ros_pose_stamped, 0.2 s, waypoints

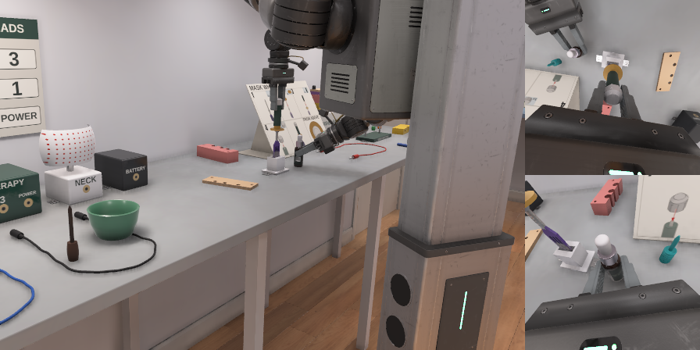R 670 -54 53, 48 70 -52, 82 -57 0, 30. L 634 55 218, -1 -1 -100, -48 88 0, 26. Base. Camera -800 679 403, 90 -36 -26, -37 -93 4
right_pose: {position: {x: 0.6697, y: -0.0545, z: 0.0530}, orientation: {x: -0.773, y: -0.405, z: -0.433, w: 0.228}}
right_gripper: {position: 0.0298}
left_pose: {position: {x: 0.6336, y: 0.0549, z: 0.2178}, orientation: {x: 0.247, y: -0.969, z: 0.003, w: 0.005}}
left_gripper: {position: 0.0256}
base: {forward: 0.0000, left: 0.0000, turn_left: 0.000}

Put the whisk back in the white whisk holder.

right_pose: {position: {x: 0.6690, y: -0.0535, z: 0.0503}, orientation: {x: -0.772, y: -0.406, z: -0.434, w: 0.226}}
right_gripper: {position: 0.0518}
left_pose: {position: {x: 0.6335, y: 0.0549, z: 0.2081}, orientation: {x: 0.248, y: -0.969, z: 0.002, w: 0.004}}
left_gripper: {position: 0.0000}
